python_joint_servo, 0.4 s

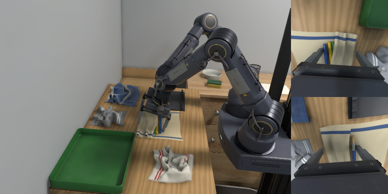R joints -18 44 5 98 -46 40 -34, 513 -49 31, 25 -1 -97, -97 1 -25, 110. L joints -23 41 -4 102 -38 35 -42, 506 73 31, 25 0 -97, 97 -1 25, 110. Torso joints 485. Base. Camera 418 1105 706, 10 -88 -46, -99 -13 2
right.servo_j([-0.323, 0.772, 0.091, 1.714, -0.802, 0.703, -0.589])
right.gripper.move(0.110)
left.servo_j([-0.396, 0.723, -0.069, 1.774, -0.669, 0.616, -0.733])
left.gripper.move(0.110)
torso.move(0.485)
base.move(0.000, 0.000, 0.000)

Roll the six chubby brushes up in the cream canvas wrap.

right.servo_j([-0.302, 0.793, 0.107, 1.672, -0.779, 0.730, -0.628])
left.servo_j([-0.354, 0.747, -0.037, 1.715, -0.636, 0.659, -0.789])
